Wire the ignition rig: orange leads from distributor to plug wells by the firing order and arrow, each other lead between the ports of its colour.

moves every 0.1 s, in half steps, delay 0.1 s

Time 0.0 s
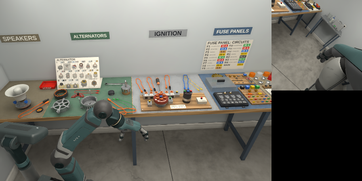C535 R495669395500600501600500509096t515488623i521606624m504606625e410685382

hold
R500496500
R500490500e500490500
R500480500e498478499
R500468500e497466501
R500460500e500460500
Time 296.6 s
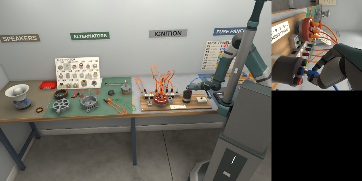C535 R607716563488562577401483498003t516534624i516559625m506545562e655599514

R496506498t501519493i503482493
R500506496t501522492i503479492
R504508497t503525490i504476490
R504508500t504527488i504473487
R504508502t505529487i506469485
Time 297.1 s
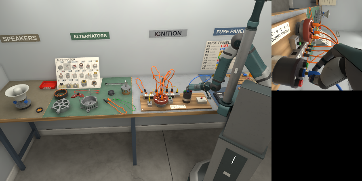C535 R607717562488562577401483498002t513535624i516559626m506545562e654599515

R501508503t506530485i507468483
Rt505530486
R500506500
hold
hold
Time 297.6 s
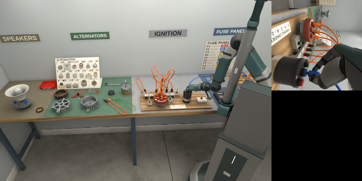C535 R607718562488562577402483498001t513536623i516559626m506545562e654600515

hold
hold
R500502500t505526488i505473487
R500500500t502511496i502488496
Rt500499500i500501500
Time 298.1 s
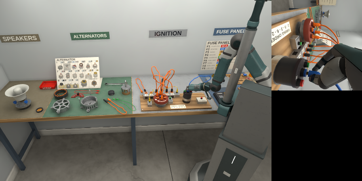C535 R607718562488562577401483498001t513536623i516559626m506545562e654600515

R500500500496500498500t499497500i499503500
R498492504485506499500t499496500i499504500
R497482507472512498500t500496500i500503500
R497476507464516496500i500503500
R497478505466516497500
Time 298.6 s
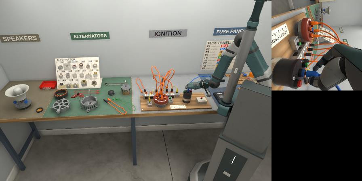C535 R607716563493573568401485506009t513530624i515563626m506545562e658596512

R498486504479510497500t501500500m500500502
Rm500499507
Rt502499501m500499505
Rm500499508
Rt501503501i500494500m500500507
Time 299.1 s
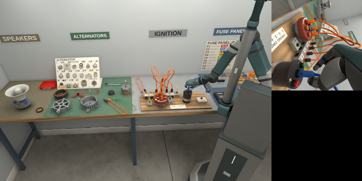C535 R607714563498582558402488514010t514529624i515565626m506544567e663591508

Rt500505500
R501500503502500501500t500506500i500493500
Rt500501500i501493500
Rt501501500i501496500
Rt502517494i503483493m500500499
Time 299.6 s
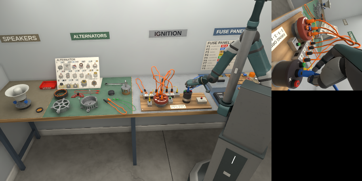C535 R607714563498581559402488514004t515532625i516559627m506544574e663591508

Rt504533485i506469483m500500497
Rt506544475i509461473
Rt506542477i509462475m500500497
R501506498i509461474m500500497
R502512496t506541477m500500497
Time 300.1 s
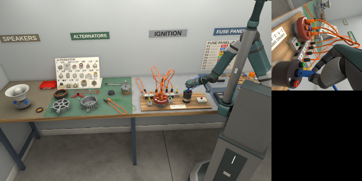C535 R607714564498581559402487514000t515535624i516556625m506544571e663591508

R504516497t507542477i509460474m500500497
R504520497
R504522495m500500497
R504526495
R505528498t507540478i509459475m500500497
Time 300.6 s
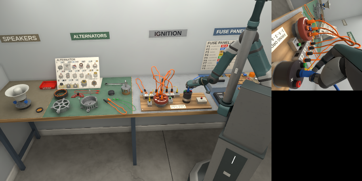C535 R607715563497581559402487514000t513537624i516557626m506544567e662592509

R509526500t507536482i508463479m500500497
R509526500t508536481i509461477m500501498
R511524501
R510524498t508537480i509458475
hold
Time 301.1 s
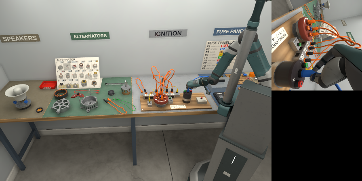C535 R607716563497580560402486514000t512538623i516559626m507545564e661593510

R507524499
R506524501
R506524501
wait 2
R504512502t504520492i504476490
R500502500t500499500i500499500
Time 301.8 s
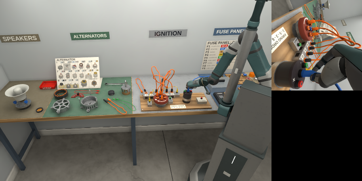C535 R607716562497580560402486514000t512539623i516559626m507545564e661593510

R500502500t499498500i499503500
R501504498t499497499i497505499
Rt500491500i498509499m500500502
Rt503490501i499508499
Rt502493501i499504499m500498505
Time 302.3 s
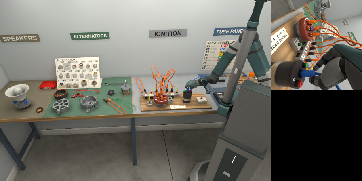C535 R607716563498581558402487514009t512532623i515566626m507545565e662592509

Rt502498501i500499500m500499504
Rt501500500m500499507
hold
R501492494500500500500m500500505
R502480483500498500500
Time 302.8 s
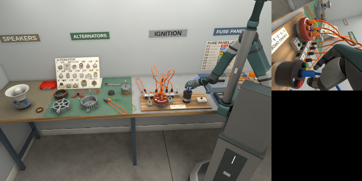C535 R607715562498581558402488514013t514528624i515567626m507543572e661592509

R503470475500496500500
R503464470500496500500
R501452476500496500500
R500436487
R502442496
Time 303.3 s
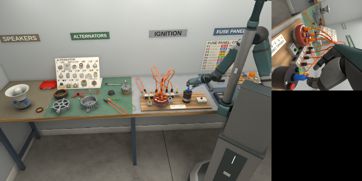C535 R608705556496581558401487510013t514527624i515567626m507544574e669586501

R503472499
hold
hold
hold
B496500500
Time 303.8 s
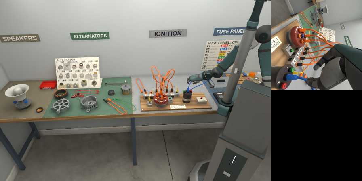C535 R608699556496581558401488510013t514527624i515567626m507544574e675583496

R500500500 B485500500
B470500500
B457500501
B448500501
B444500501
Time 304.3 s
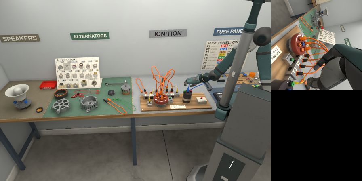C535 R598699545496581558401487510013t514527624i515567626m507544574e667583487

B446500500
B454500500
B466500500
B480500500
hold
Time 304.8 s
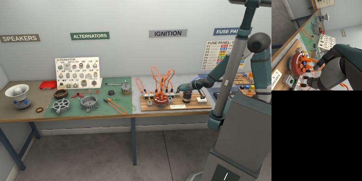C535 R582699526496581558401488510013t514527624i515567626m507544574e650583467

hold
hold
hold
hold
R509514531512490479500t501501500i500499499
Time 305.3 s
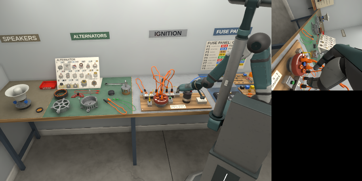C535 R582699526496581558401488510013t514527624i515567626m507544574e649583466

R521526563524478460500
R520528574522474451500i500499500
R518526573512472448500
R517522570506470447500
R518520569499468446500
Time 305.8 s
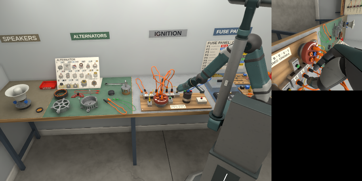C535 R587705542511570570404527489012t515528624i515566626m507544574e644586473

R517522570494466448500
R518524573490464451500
R520528574484464455500
R523530576479464456500
R525534581473464458500
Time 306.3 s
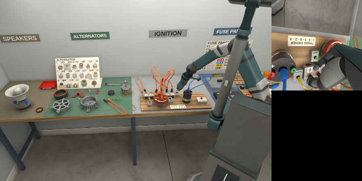C535 R591712562520569569435563456011t515528624i515566626m507544574e638595487

R527538582469464463500
R532544582465464467500
R536550577462462473500
R546558566461458479500
R552566554462456486500
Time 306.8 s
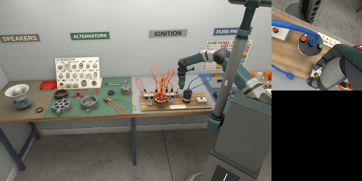C535 R600725583521583552479556420011t515528624i515566626m507544574e632621510

R552566534470460494500
R545558517478466500500
R524532505488480501500
R506510501
R498500499500500500500
